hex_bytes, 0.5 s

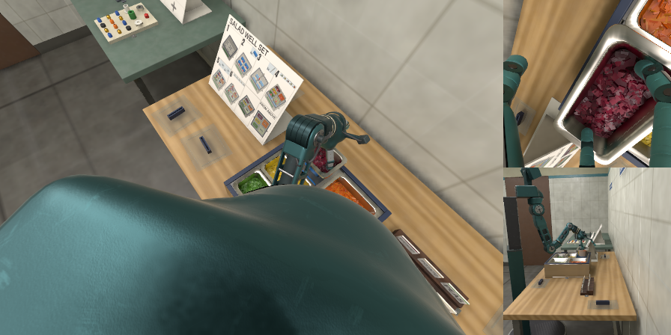R 229 592 345, 26 94 20, -76 33 -55, 136, tips 0 -84 153, 62 36 156, -63 36 155. Base. Camera 781, 0 91 41, 100 0 0

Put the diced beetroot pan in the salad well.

80989F9C0809803801000800800800800800800800800800800800800
